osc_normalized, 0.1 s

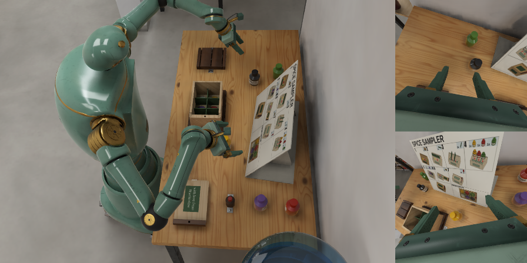R 507 -221 1084, 63 39 -67, 34 -91 -22, 110. L 597 307 1020, 54 -5 -84, -8 -100 0, 58. Base. Camera 441 -973 2264, -4 56 -83, 100 -5 -8

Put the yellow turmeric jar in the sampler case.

[-0.018, 0.091, -0.050, -0.041, 0.031, 0.071, -1.00, 0.000, 0.000, 0.000, 0.000, 0.000, 0.000, -0.05, 0.000, 0.000, 0.000]
